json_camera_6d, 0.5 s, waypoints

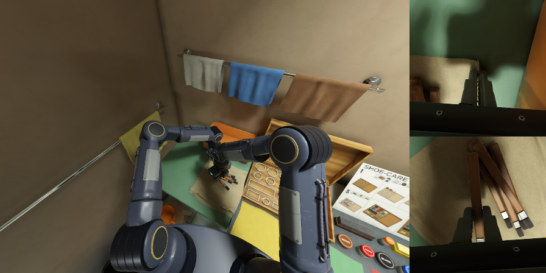R 74 223 738, -1 70 71, 78 -44 44, 14. L 53 144 876, 0 70 71, 50 -62 61, 2. Base. Head 15 45. Camera 737, 0 -70 -71
{"right": {"position": [0.074, 0.223, 0.738], "rotation": [-0.623, -0.561, 0.545, 0.782, -0.442, 0.440], "gripper": 0.014}, "left": {"position": [0.053, 0.144, 0.876], "rotation": [-0.864, -0.359, 0.353, 0.503, -0.615, 0.607], "gripper": 0.002}, "base": [0.000, 0.000, 0.000], "head": [0.260, 0.787]}

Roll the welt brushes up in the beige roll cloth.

{"right": {"position": [0.098, 0.204, 0.759], "rotation": [-0.837, -0.391, 0.384, 0.548, -0.593, 0.590], "gripper": 0.012}, "left": {"position": [0.052, 0.146, 0.878], "rotation": [-0.865, -0.360, 0.350, 0.502, -0.614, 0.609], "gripper": 0.003}, "base": [0.000, 0.000, 0.000], "head": [0.263, 0.786]}
